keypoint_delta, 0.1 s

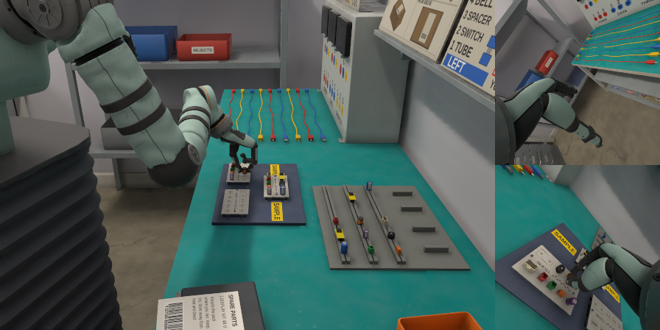R -14 473 1002, 2 100 0, 100 -2 -3, 2, tips 13 28 104, 13 49 105, 5 37 60. L -361 255 1284, 0 100 0, -38 0 -92, 81, tips 13 10 103, 18 -89 104, 3 -89 105. Base. Camera 511, -1 42 91, 100 2 0

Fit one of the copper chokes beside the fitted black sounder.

R500503500504499500495499501t500502500i500499500m500500500 B500500500
